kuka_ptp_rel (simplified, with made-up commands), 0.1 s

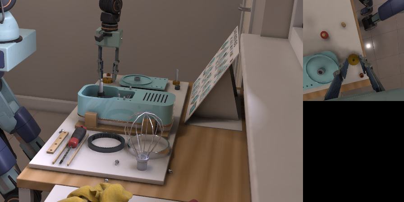R joints -33 41 13 115 -19 26 -28, 340 300 767, -1 0 -100, -100 4 1, 40. Torso joints 327. Base. Camera 687 -1519 1366, -8 93 -35, 99 11 6

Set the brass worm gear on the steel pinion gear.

PTP_REL {A1 1.21, A2 -1.46, A3 0.67, A4 0.56, A5 0.34, A6 1.01, A7 -0.90}
GRIP(34.8)
